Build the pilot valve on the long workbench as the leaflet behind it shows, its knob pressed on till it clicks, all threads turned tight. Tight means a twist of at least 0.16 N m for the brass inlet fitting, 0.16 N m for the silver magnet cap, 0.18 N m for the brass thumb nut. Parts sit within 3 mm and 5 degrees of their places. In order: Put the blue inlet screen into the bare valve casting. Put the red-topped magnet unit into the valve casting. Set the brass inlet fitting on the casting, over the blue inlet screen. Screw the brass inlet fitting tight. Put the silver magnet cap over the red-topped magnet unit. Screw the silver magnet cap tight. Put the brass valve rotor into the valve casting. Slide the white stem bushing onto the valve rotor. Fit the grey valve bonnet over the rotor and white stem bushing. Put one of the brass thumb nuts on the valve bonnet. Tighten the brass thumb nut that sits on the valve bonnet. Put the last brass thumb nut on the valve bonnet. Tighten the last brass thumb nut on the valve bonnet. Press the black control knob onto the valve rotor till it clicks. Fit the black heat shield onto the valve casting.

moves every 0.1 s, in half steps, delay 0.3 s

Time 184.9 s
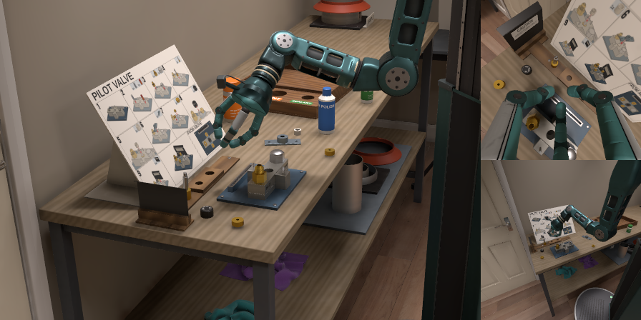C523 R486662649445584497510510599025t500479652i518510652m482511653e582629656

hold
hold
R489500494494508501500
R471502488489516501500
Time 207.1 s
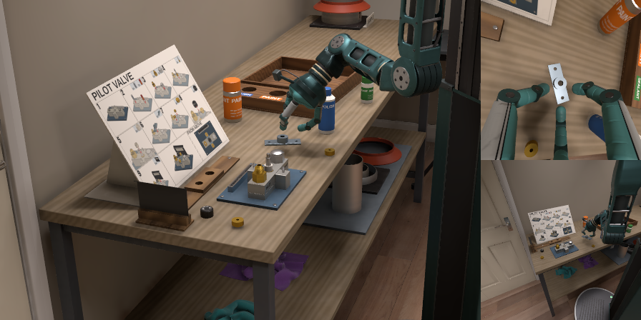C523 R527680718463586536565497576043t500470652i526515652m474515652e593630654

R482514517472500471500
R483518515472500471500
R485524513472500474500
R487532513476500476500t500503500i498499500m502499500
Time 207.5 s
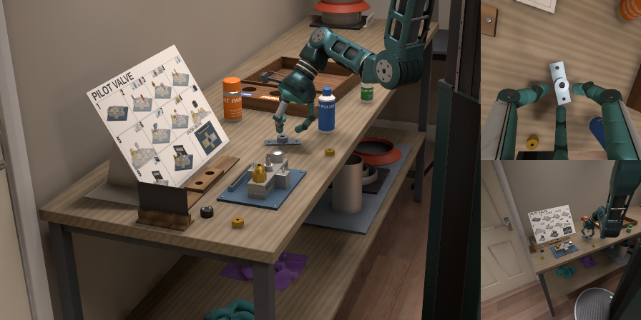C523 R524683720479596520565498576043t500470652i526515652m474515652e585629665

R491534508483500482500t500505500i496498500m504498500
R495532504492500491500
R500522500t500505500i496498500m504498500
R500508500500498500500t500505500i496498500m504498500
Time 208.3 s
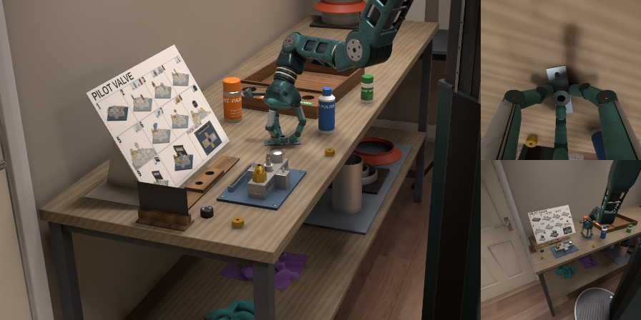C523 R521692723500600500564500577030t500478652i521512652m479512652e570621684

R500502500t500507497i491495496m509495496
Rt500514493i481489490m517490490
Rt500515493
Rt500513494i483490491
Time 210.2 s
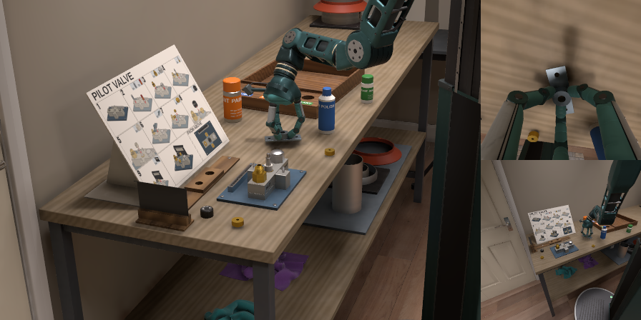C523 R521688722500600500564500576023t500481652i518511652m483510652e571622683

R482468393500520500500i477486486m522487487
R482466393500518500500
R482466393497518500500
R481466394497518500500
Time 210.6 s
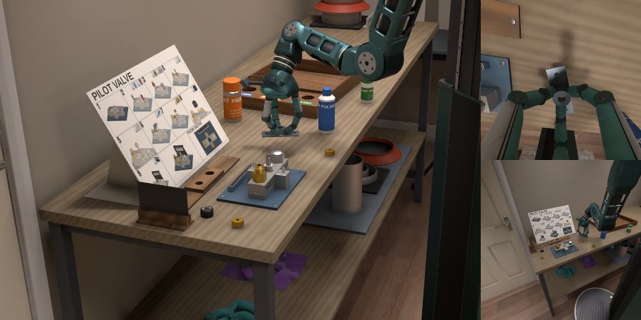C523 R518680707500600500571500571023t500481652i518511652m483510652e576626671

R481468394499520502500
R481468394500520500500
R482468393500518500500
R483470398499518502500
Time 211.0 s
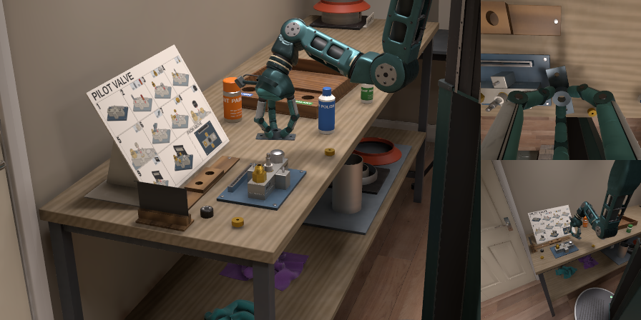C523 R515673685500600500579500561023t500481652i518510652m483510652e583629661

R484476407497516500500
R490492431497512500500
R494512465
R499522492
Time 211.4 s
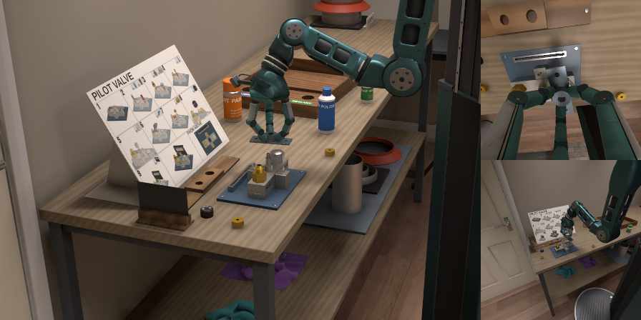C523 R511667664500600501587500550023t500481652i518510652m483510652e587629656

R500516500
hold
R500502500t500513494i484490492m516491492
R500502500i484490492m515491492
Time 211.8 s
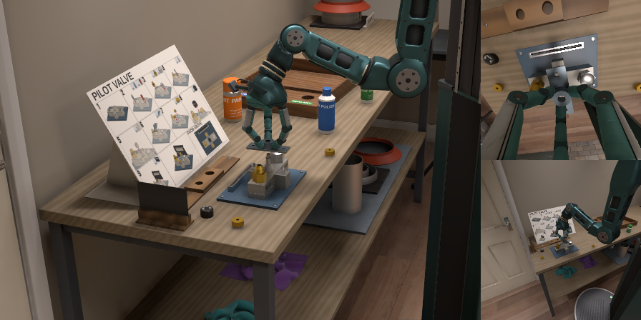C523 R509668654500600500589500545023t500481652i518510652m483510652e588629655

Ri484490492
Ri484490491
hold
hold
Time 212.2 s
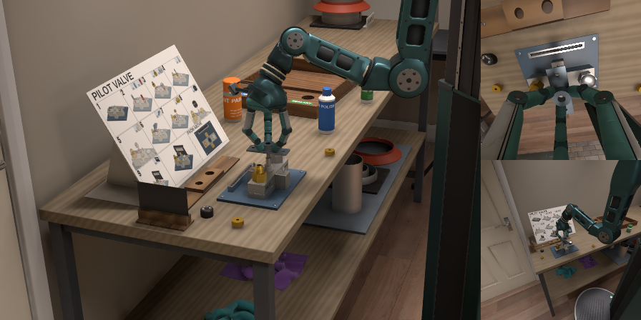C523 R509669655500600500589500545023t500481652i518511652m483510652e588630655

R500500500501504498500
R498504499503506500500
R498510499
R501516498
R501520498
R500522500
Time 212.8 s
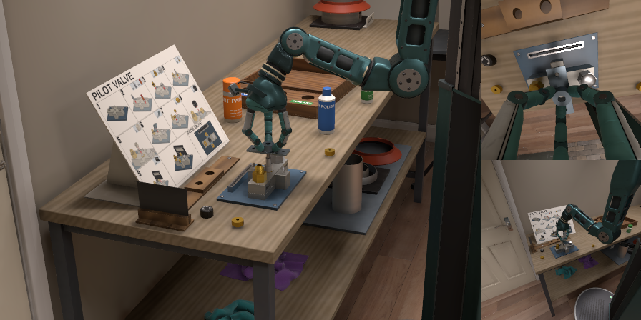C523 R509669655500600501590500543023t500481652i518511652m483510652e588630655

R500524500
R500524500
R501524498i484489491
R500524500
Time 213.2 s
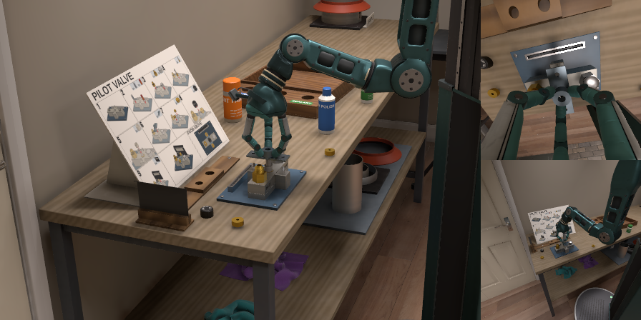C523 R509673654500600501590499543023t500481652i518511652m483510652e589630654

R500522500
R502520501
Ri484489491
R500504500i484489491
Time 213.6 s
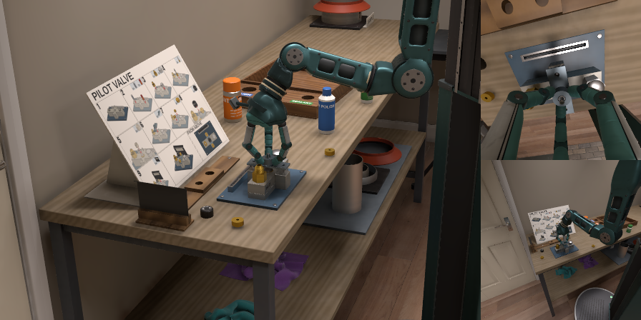C523 R509678654500600501590499543023t500481652i518511652m483510652e590630654

Ri484489491
Ri484489491
Ri484489491
R500502500i484489491
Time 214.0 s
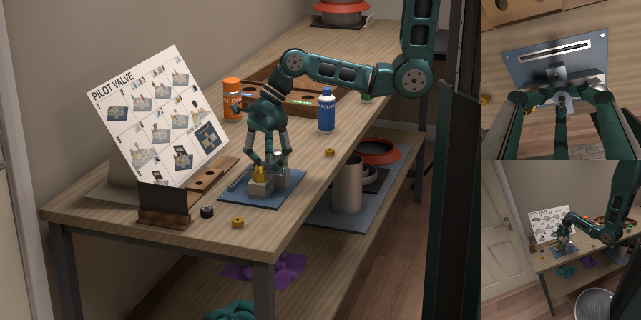C523 R509681654500600501590500543023t500481652i518511652m483510652e590630654

R500504500t500510496i488492494m512493494
Rt500503498i496497498m504498498
Rt500499500i501500500m499500500
Rt500499500m499501500
Rt500498500i501501500m498501500
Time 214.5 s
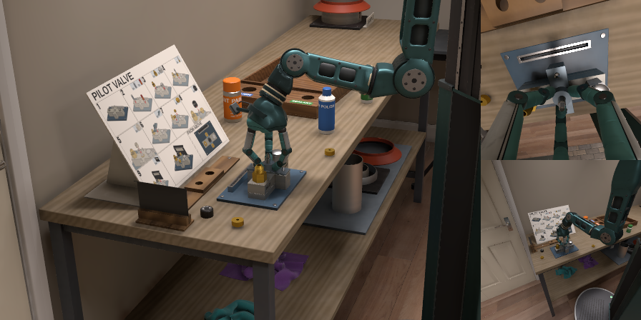C523 R509681654500600501590500543024t500481652i519511652m483510652e590630654

Rt500497500i502501500m498501500
Rm498501500
hold
R500500500t500498501i499500500m498501501
R500486500t500497501m498501501
R500468500t500494501i501501500m495503501
R498450496499498502500t500495500i503502500
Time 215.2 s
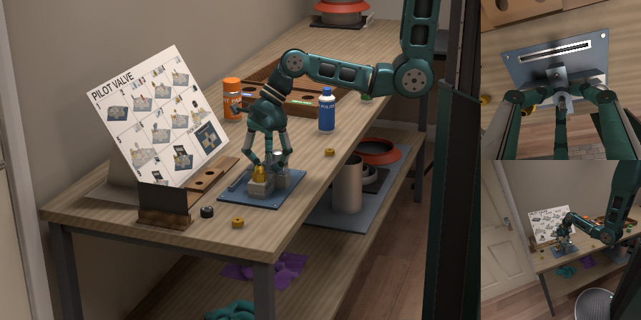C523 R509681654500600501590500543030t500478652i522513652m481511651e590630654

R495442491499492504500
R487446475498482509500
R479458458499472514500
R476472449499466517500
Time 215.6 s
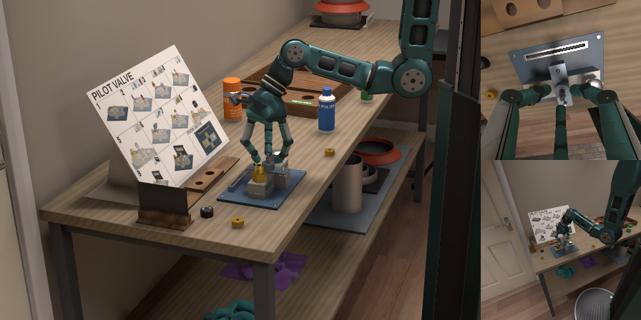C523 R509674654499600501590501544038t500472652i523513652m476514652e590630654

R478482447500464520500
R482490448500466520500
R486494446498466522500
R486498446498466522500
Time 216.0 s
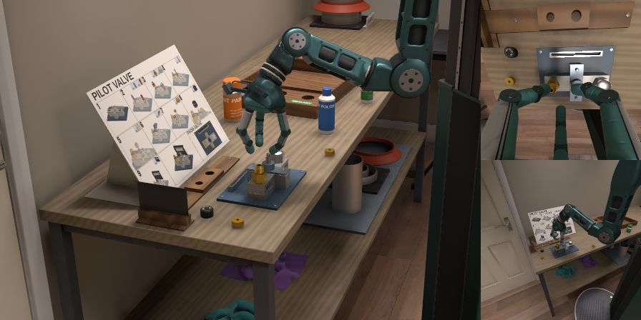C523 R504666646489599499579509560040t500472652i524514652m475514652e588630654

R483500447498464522500
R482504445498466522500
R480506444500466523500
R480510444500466523500
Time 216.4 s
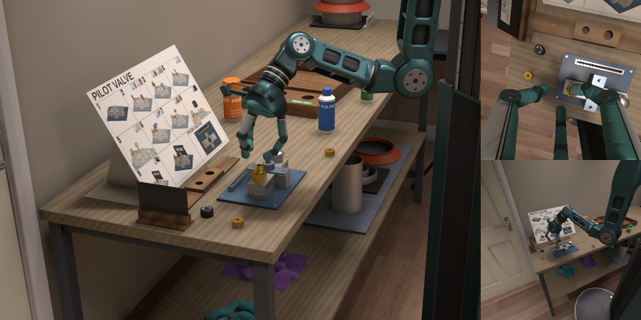C523 R501665636476597495562519576040t500472652i524514652m475514652e589630654

R478516443500466523500
R478528443500468523500
R480542444502470524500
R483554454501474521500
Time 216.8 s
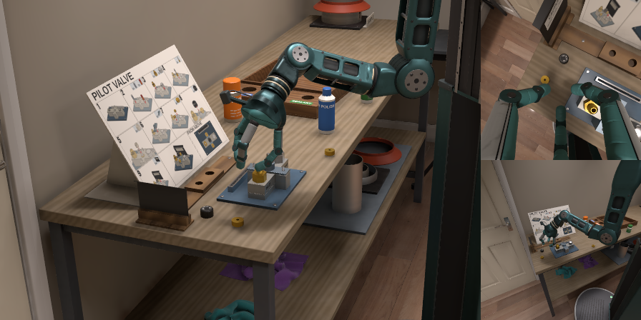C523 R496666623462592487535527590040t500472652i524514652m475514652e589630654

R486558466501482516500
R492548484498490509500
R498534496
R500518500
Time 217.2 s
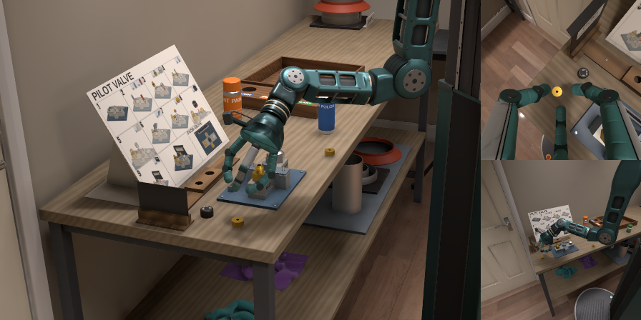C523 R492675612452585480513530595040t500472652i524514652m475514652e587629653

hold
R500500500
hold
R500500500501500498500
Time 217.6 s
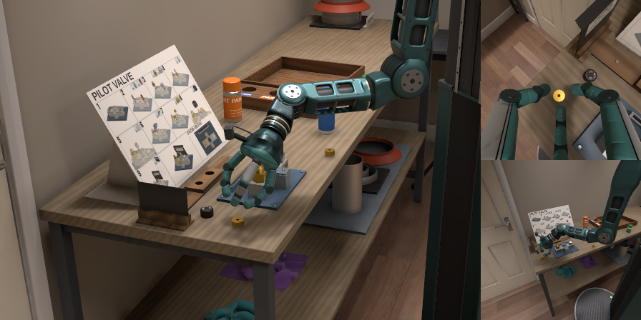C523 R491681611450584478509531595040t500472652i524514652m475514652e586629653

R498504499506500489500
R497506498510500480500
R496510495511500473500
R498512493513500470500
R495512494514498468500
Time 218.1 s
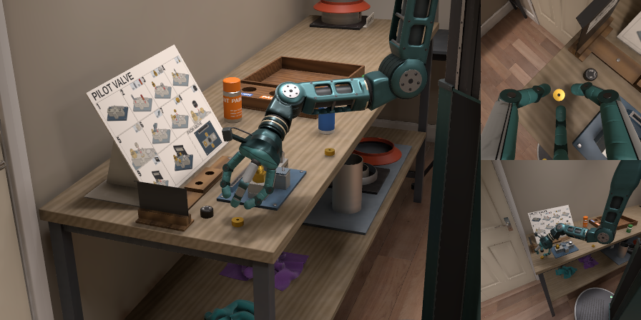C523 R491682611454587480511528595040t500472652i524514652m475514652e585629653

R495512494514500468500
R496514495514500468500
R496516495514500468500
R496524495513500470500
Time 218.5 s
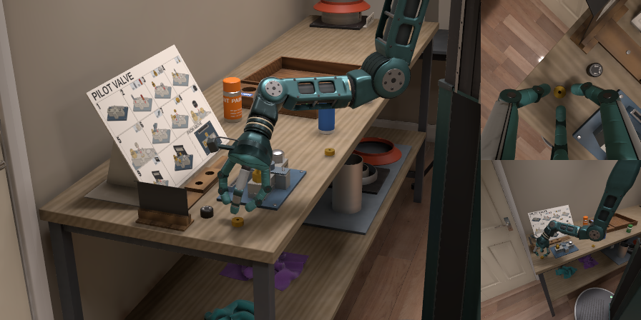C523 R491684610474596488515516598040t500472652i524514652m475514652e575628650

R496532495510500475500t500502500i498499500m502499500
R498534496507500485500t500504500i496498500m504497500
R498528499503500492500t500504500i496498500
R500516500t500504500i496497500m504497500
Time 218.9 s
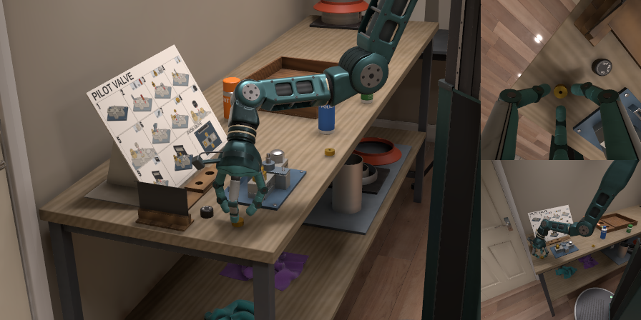C523 R491689609495600498517503598040t500472652i524514652m475514652e562623646

R502506501500498500500t500504500i496497500m504497500
Rt500504500i496498500m504497500
R500502500500500500500t500504500i496497500m504497500
Rt500504500i496497500m504497500
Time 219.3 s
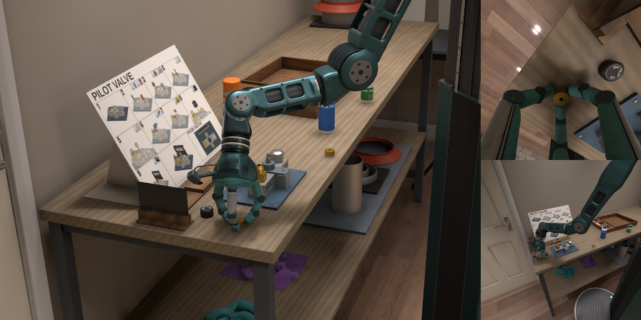C523 R491693609500600500517500598030t500477652i520511652m480512652e555621644

Rt500504500i495497500m502499500
Rt500503499i495497498m505497498
Rt500508495i489493493m512493493
Rt500514493i482490489m519489489
R501502498t500514493i482490489m519489489
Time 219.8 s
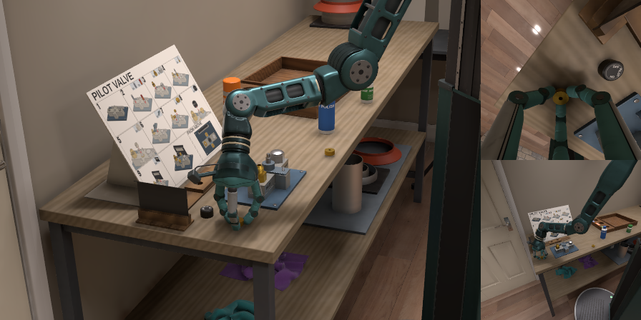C523 R491693609500600500517500599022t500481653i516509653m483510653e555621644

R501498498
R500484500m517490490
R502466501t500514493
R504448508
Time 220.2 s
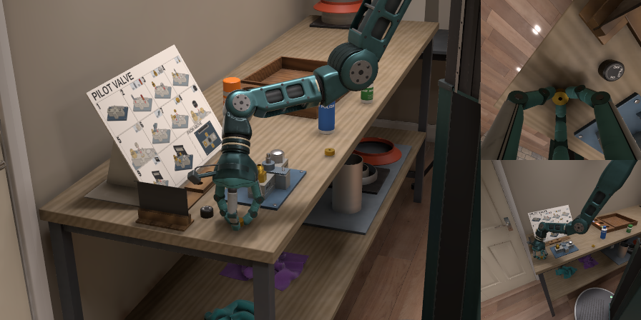C523 R491694609500600500517500599019t500482652i515509652m485509652e556621644

R512434517499502502500
R520420533499504502500
R531416549500508503500
R540428566500512503500
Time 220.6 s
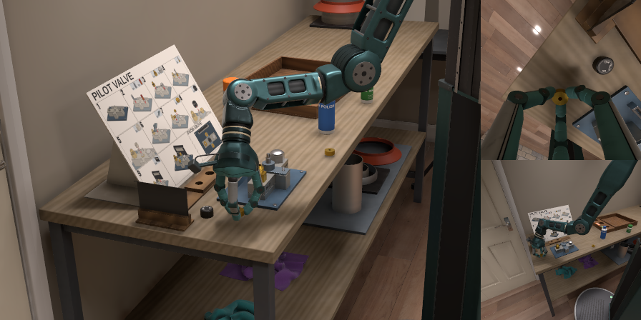C523 R491686610500600500517500599019t500481652i515509652m485509652e557622644

R550448579499516502500
R557470590499518502500
R558488595500522500500
R558504598502524497500
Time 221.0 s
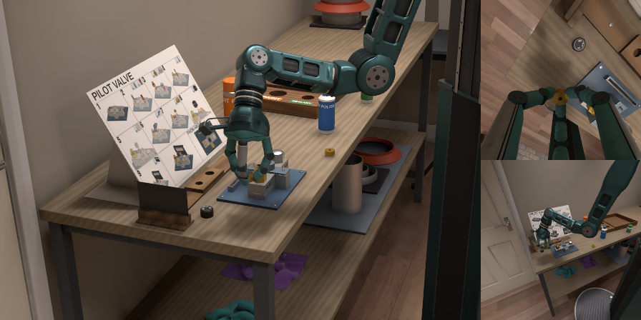C523 R498671620497600499523501597019t500481652i515509652m485509652e566625649

R556516594501526496500
R552526583502524494500
R544534567502520494500
R528536539502512497500
